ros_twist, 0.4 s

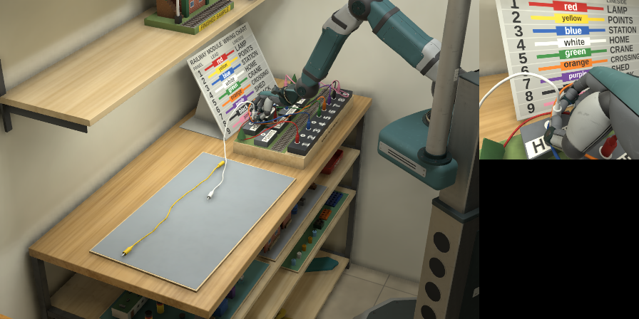R 638 275 906, 20 57 -80, 97 -25 6, 1, tips 18 34 106, 19 56 108, 7 44 65. Base. Camera -1200 1541 2102, 71 -47 -52, -55 -84 0

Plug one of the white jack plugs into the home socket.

twist: {linear: {x: 0.011, y: 0.040, z: -0.003}, angular: {x: 0.01, y: 0.01, z: 0.05}}
gripper: {position: 0.000}
thumb: {thumb_x: 0.000, thumb_y: 0.000, thumb_z: 0.000}
index: {index_x: 0.000, index_y: 0.000, index_z: 0.000}
middle: {middle_x: 0.000, middle_y: 0.000, middle_z: 0.000}
cmd_vel: {linear: {x: 0.000, y: 0.000}, angular: {z: 0.000}}
